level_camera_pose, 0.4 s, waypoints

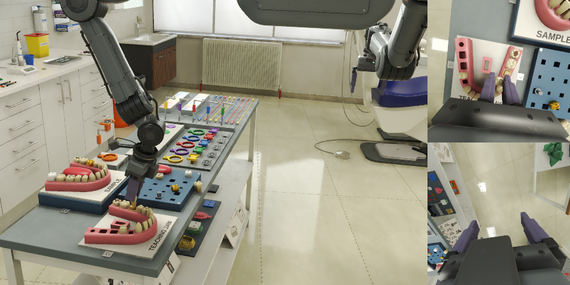R 576 385 1543, 0 100 0, 97 0 -24, 94. L -216 593 1088, -29 96 5, 25 3 97, 20. Base. Camera 690, 1 37 93, 100 -3 0
R644596636500600500597500476094 L446648522471596505525503597020 B500500500

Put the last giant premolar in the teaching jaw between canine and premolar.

L448648500463593497493500600016
